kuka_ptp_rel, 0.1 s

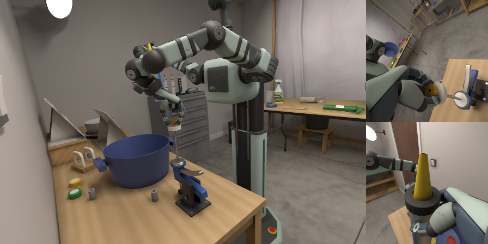R joints 165 62 34 114 17 -49 -13, 402 -152 482, -39 66 -64, 87 50 -1, 46, tips 13 9 104, 18 67 106, 3 68 105, -11 64 102. L joints 120 -3 4 56 -55 -106 -142, 502 163 290, -1 -1 -100, 91 -42 0, 23, tips 13 -19 104, 20 -55 105, 6 -56 105, -9 -36 47. Torso joints 762. Base. Camera 801 684 433, -53 -82 -24, -82 56 -10

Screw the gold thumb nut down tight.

R: PTP_REL {A1 0.06, A2 0.05, A3 -0.02, A4 0.03, A5 0.04, A6 -0.01, A7 -0.02}
R: GRIP(31.4)
L: PTP_REL {A1 0.35, A2 3.53, A3 3.35, A4 1.42, A5 6.83, A6 2.31, A7 4.66}
L: GRIP(26.8)
L: SET_thumb({thumb_x 0.1, thumb_y 2.8, thumb_z 0.4})
L: SET_index({index_x 0.1, index_y -2.7, index_z 0.0})
L: SET_middle({middle_x 0.0, middle_y -2.7, middle_z 0.0})
